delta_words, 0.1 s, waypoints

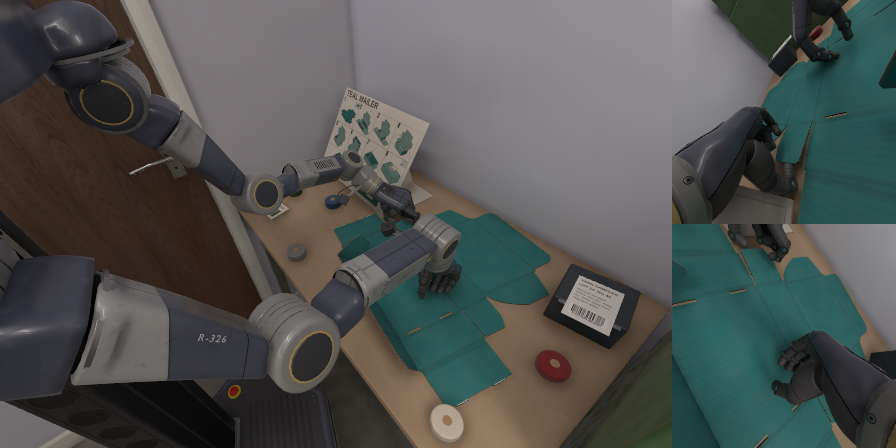R 140 627 446, -19 96 -19, 59 27 77, 24, tips 15 27 125, 21 66 125, 4 66 125, -13 67 122, -28 69 109. L 126 632 682, 31 95 -5, -79 29 54, 29, tips 15 -16 107, 16 -76 107, 6 -43 74, -10 -40 66, -21 -39 59. Base. Camera 649, -8 66 74, 99 12 0

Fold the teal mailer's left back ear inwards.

R left 9 down 22 near 7 tipnear 2 tipleft 2 open 20t500500500i501525502m500516505r500500500l500501500 L right 3 down 1 near 7 tipleft 1 close 5t506496497i500500500m500500500r500500500l500500500 B500500500
